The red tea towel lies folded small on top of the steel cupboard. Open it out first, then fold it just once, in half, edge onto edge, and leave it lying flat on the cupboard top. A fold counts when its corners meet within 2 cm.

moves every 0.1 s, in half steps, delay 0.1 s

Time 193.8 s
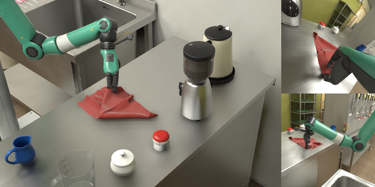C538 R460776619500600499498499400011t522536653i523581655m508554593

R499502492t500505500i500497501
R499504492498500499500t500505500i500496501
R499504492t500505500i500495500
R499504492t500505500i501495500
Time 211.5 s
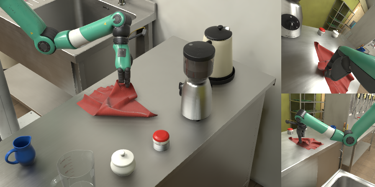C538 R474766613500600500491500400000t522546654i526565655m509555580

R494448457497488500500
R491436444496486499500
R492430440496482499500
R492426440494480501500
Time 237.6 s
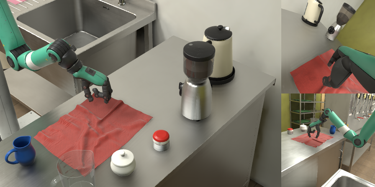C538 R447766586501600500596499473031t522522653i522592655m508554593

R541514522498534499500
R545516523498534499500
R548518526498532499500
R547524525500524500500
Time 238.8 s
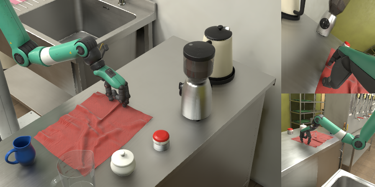C538 R465776596501600499578499438033t521521653i521594655m508554593

R535506523t501486500i500515499
R535506523500504500500t502488500i500508500
R537506524i500501500
R535504523500504497500t503497500i500497500
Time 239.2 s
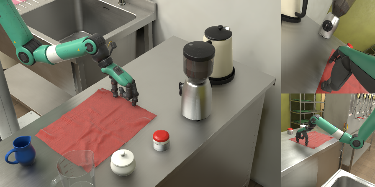C538 R473776600500600499577500436054t520507653i521608654m508554593

R529504521t502505500i501497500
R522504515t502512500i501494500m500500497
R512498507t501517500i501489500m500499496
R503488502i500491500
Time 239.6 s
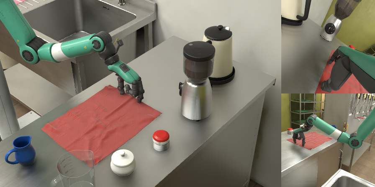C538 R479776604501600500576499435047t521511653i522602654m508554591

R500470500t500509500m500500496
R500458500t499495500i499505500m500501503
R501472498t499489500i499510500
R500490500t500489500
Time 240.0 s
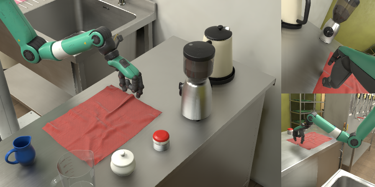C538 R479770604502600499576498435037t521519653i522598654m508554590

Ri500505500m500500502
hold
R501500496t500506500i500497500
R497496475t500512500i500491500
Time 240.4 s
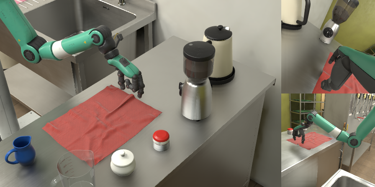C538 R479769604501600499576498435049t522510653i521605654m508554593

R493490451500502500500t500513500i501488500
R492486430t500511500i501488500
R492484414500502500500t500509500i501489500
R491486408t500504499i500494499m500500499
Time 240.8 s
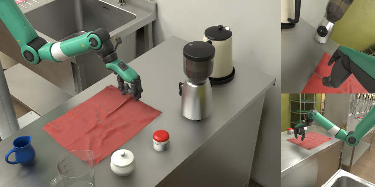C538 R478767592501600499575499434028t522524653i522592655m508554593

R491490406499504502500t500498500i500499500m500500499
R490498407t500502500i500498500m500500501
R490508407498502499500i500499501m500500501
R490514413498502499500t500501500i500499500
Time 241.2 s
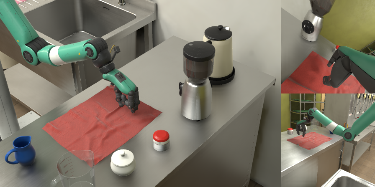C538 R476766571500600500574499433024t522527653i522588654m508554593

R491518418t501512498i502488498m500500497
R492518430498502499500t500501500i500499500m500500499
R493516441t500505499i500495499m500500499
R496512453t499496501i499506501m500500502
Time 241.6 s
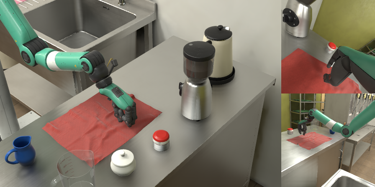C538 R474770553500600500573499432015t522533652i523582654m509554592

R496508466
R497504482
R499500494
Rt500499500
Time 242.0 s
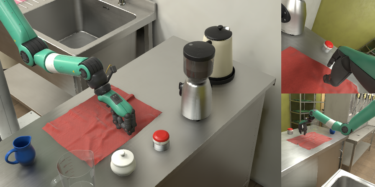C538 R473772547501600499573499432019t521531653i523586655m509554593

hold
R500502500
R500512500
R500522500
R502522501
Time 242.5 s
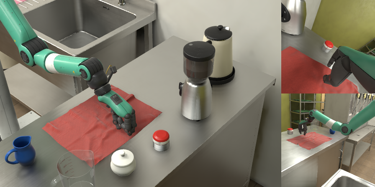C538 R473773547501600499573499432020t521530653i523586655m509554593

R502516501
R500508500
hold
hold
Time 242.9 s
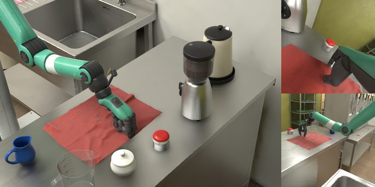C538 R473776547501600499573499432020t521530653i523586655m509554593

R501504498t500505500i500495500
R504504495
R505504494
R505504494498502499500t500504500i500495500
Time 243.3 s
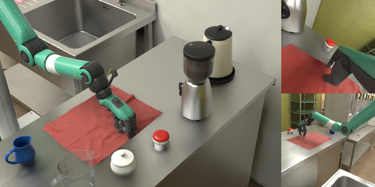C538 R474776546501600499573499432015t521533653i523582655m509554593

R505504497
R505506497t500503500i501495500
R505506494t500504500i500495500
R505506494i500495500
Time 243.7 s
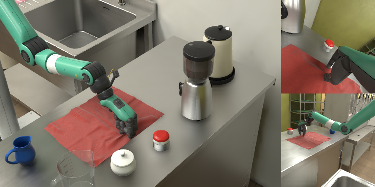C538 R475776545501600499573498431009t521536653i524577655m509554593

R507506495t500504500i500495500
R505506497498500499500t500504500i500495500
Rt500504500i500495500
R500506500t500504500i500495500
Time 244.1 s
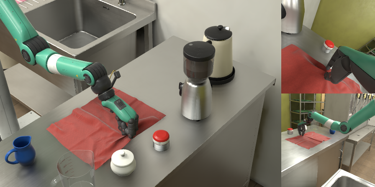C538 R477776544502600498573497431002t521540653i524571655m509554593

Rt501505500i501495500
Ri501495500
Rt500505500i501494499
Rt500505500
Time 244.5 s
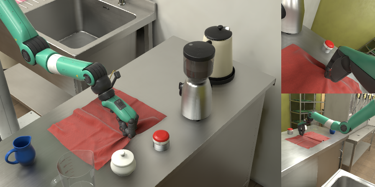C538 R477776544502600498573497431000t521545653i525566655m509554593

Rt500505500
Rt500506499
Rt500507499
Rt501506498i501495498m500500499
Rt501510497i501490497m500500496
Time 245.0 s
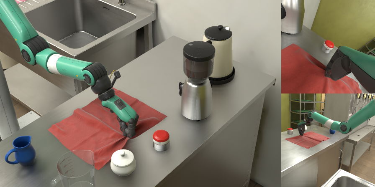C538 R477776544502600498573497431000t521548654i525564655m509554593

Rt501514495i502485494
R497498500i503485495m500500496
R496478502497500498500m500500496
R496458505497500495500t502513496m500500496
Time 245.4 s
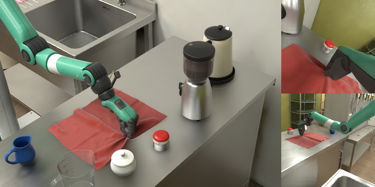C538 R476776544502600498573497431000t521549653i525564655m509554589

R496450505495500493500m500500496
R496452502494500495500m500500496
R498458503495500496500i501486495m500500496
R498470503m500500496
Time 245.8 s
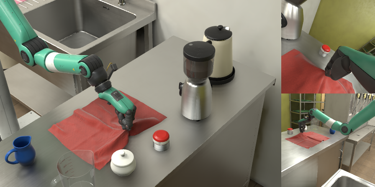C538 R476766545506600494572491432000t520550653i527563655m509554584

R499484502m500500497
Rm500501497
hold
Rm500501499
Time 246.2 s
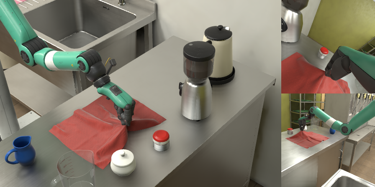C538 R475761545507600493572490432000t520549653i526563655m509555580

hold
R500500500498500499500
R488488511498500496500
R476472527495500493500
R463460540492500491500
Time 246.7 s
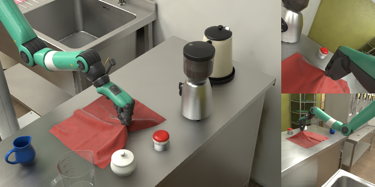C538 R475760546508599492572489432000t520549653i526563655m509556579

R454456548489500488500
R448460553486500486500
R445468556486498486500
R444480558487498484500
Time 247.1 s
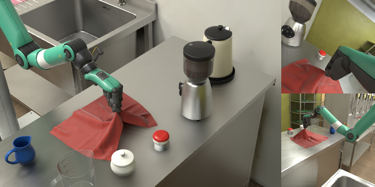C538 R465751556518597483570476433000t520549653i526563655m509556579

R440492559485500483500
R439506557486500486500
R445516553489500488500
R454520545492500491500
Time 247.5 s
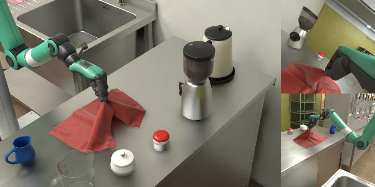C538 R452748568529592472567460437000t520550653i526563655m509556579

R463520534495500493500
R477514520497500498500
hold
R499500502500500500500
